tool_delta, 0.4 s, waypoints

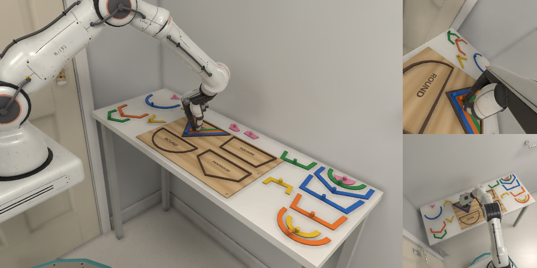R -2 657 1187, 11 99 11, -56 -3 83, 0, tips 22 52 176, 23 81 178, 9 64 89, -15 61 79, -31 59 72. Base. Camera 690, 2 51 86, 100 -3 0

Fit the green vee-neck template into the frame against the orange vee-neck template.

R500500500500500500504t500496500i499504500m500500500r500500500l501500500
